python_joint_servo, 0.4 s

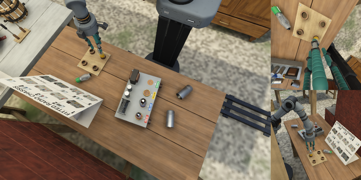R joints 54 -15 37 117 -3 29 -26, 424 -334 137, 4 1 -100, -41 -91 -3, 48. Torso joints 882. Base. Camera 743 122 820, -24 -17 -95, -46 89 -4
arm.servo_j([0.949, -0.270, 0.649, 2.042, -0.048, 0.498, -0.455])
arm.gripper.move(0.048)
torso.move(0.882)
base.move(0.000, 0.000, 0.000)

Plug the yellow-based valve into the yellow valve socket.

arm.servo_j([0.918, -0.249, 0.689, 2.008, -0.130, 0.516, -0.359])
